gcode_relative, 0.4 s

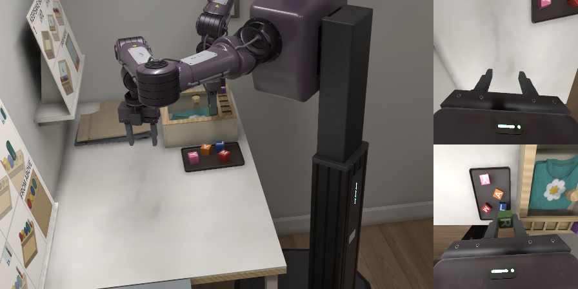R 331 40 164, 0 0 -100, 72 -69 0, 29. L 352 360 197, 0 0 -100, -88 -47 0, 58. Base. Camera -719 1446 1096, 51 -69 -52, -82 -57 -5

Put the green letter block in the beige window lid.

T1 G91 G1 X13.4 Y-34.2 Z0.5 A0.0 B-0.2 C16.3 S0.0
